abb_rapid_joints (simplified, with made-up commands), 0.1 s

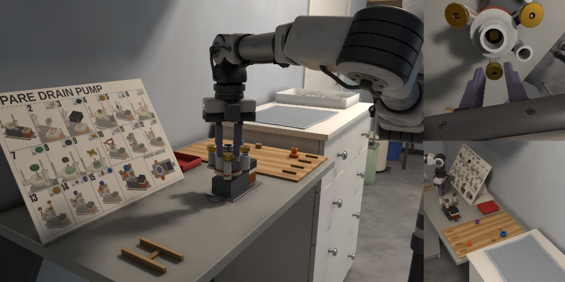R joints -77 112 78 125 66 86 -165, 604 63 124, 0 1 -100, -90 -43 0, 28. Torso joints 613. Base. Camera 419 858 363, 26 -93 -26, -96 -27 1
MoveAbsJ [-77.4,112.1,78.3,125.5,65.7,86.4,-164.8], v10, fine, tool0;
g_MoveTo 28.4;
Set_torso [613.5];
Set_base [0.0,0.0,0.0];

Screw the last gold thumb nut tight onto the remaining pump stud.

MoveAbsJ [-77.5,112.5,78.7,125.6,65.6,85.9,-167.9], v20, fine, tool0;
